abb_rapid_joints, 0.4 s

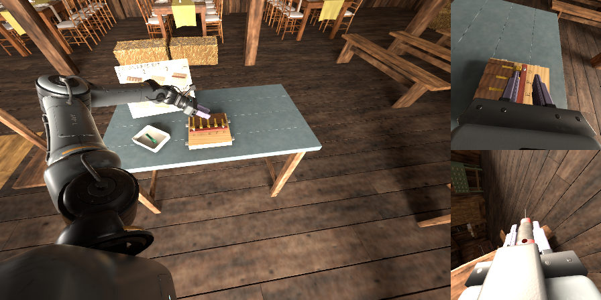R joints 47 131 -101 129 -20 -51 -130, 115 -715 123, 12 -75 -65, -35 58 -74, 32. L joints 64 108 -94 84 -12 37 -107, 391 706 155, 75 -23 -61, -30 -95 0, 30. Torso joints 432. Head 64 53. Camera 192 67 707, 26 55 -80, 90 -43 0
T_ROB_R: MoveAbsJ [47.3,130.8,-101.0,129.0,-19.8,-50.6,-129.6], vmax, fine, tool0;
T_ROB_R: g_MoveTo 31.5;
T_ROB_L: MoveAbsJ [64.2,108.1,-93.9,83.6,-12.3,37.3,-107.2], vmax, fine, tool0;
T_ROB_L: g_MoveTo 29.8;
Set_torso [431.7];
Set_head [64.4,52.7];

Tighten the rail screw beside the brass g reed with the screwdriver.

T_ROB_R: MoveAbsJ [47.0,130.2,-101.5,128.7,-18.9,-50.9,-129.9], vmax, fine, tool0;
T_ROB_R: g_MoveTo 0.4;
T_ROB_L: MoveAbsJ [66.8,107.9,-95.7,83.5,-13.3,37.2,-108.2], vmax, fine, tool0;
Set_torso [439.0];
